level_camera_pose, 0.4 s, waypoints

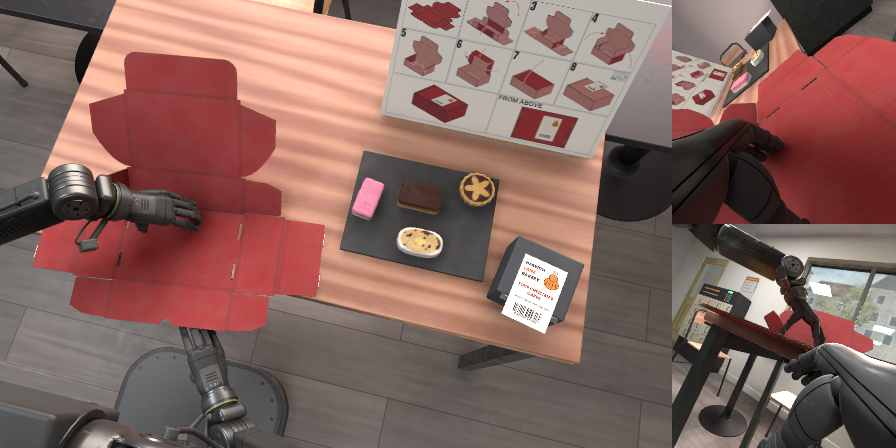R -286 1078 96, -47 70 54, -8 -65 76, 81, tips 12 -10 103, 18 89 104, 3 90 105, -11 90 102, -24 88 86. L -319 999 306, 3 100 1, -100 3 -6, 81, tips 13 9 103, 18 -89 104, 4 -91 105, -11 -90 102, -24 -88 86. Base. Camera 1812, -1 95 30, 100 1 0
R429770274453570554492435576081t500500500i500500500m500500500r500500500l500500500 L420750327503600501400503494081t500500500i500500500m500500500r500500500l500500500 B500500500

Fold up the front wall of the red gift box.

R432758274453570554478431569081m500499501 L420752326500600500400500494072t500497500m501508502
